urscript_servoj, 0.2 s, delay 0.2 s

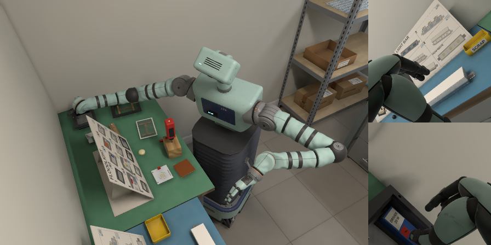R joints 39 67 8 48 33 -117 123, 394 -799 67, -18 -32 -93, -48 -80 36, 21, tips 13 16 104, 13 62 105, 5 37 57. L joints 4 88 4 144 43 -53 79, 463 265 120, 45 -12 -89, -86 23 -46, 81, tips 13 10 103, 18 -89 104, 3 -89 105. Torso joints 156. Base. Camera 1037 457 1165, -56 -42 -71, -56 83 -4
servoj([0.6871, 1.1621, 0.1419, 0.8459, 0.5758, -2.0470, 2.1435]) # right
rq_move(189) # right
set_thumb([0.013, 0.016, 0.104]) # right
set_index([0.013, 0.062, 0.105]) # right
set_middle([0.005, 0.037, 0.057]) # right
servoj([0.0753, 1.5330, 0.0650, 2.5163, 0.7452, -0.9210, 1.3767]) # left
rq_move(0) # left
set_thumb([0.013, 0.010, 0.103]) # left
set_index([0.018, -0.089, 0.104]) # left
set_middle([0.003, -0.089, 0.105]) # left
set_torso([0.156])
set_base([0.000, 0.000, 0.0000])

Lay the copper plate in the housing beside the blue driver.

servoj([0.6916, 1.1650, 0.1442, 0.8455, 0.5756, -2.0510, 2.1393]) # right
rq_move(191) # right
set_thumb([0.013, 0.017, 0.104]) # right
set_index([0.013, 0.064, 0.105]) # right
set_middle([0.005, 0.037, 0.062]) # right
set_base([0.000, 0.000, -0.0003])
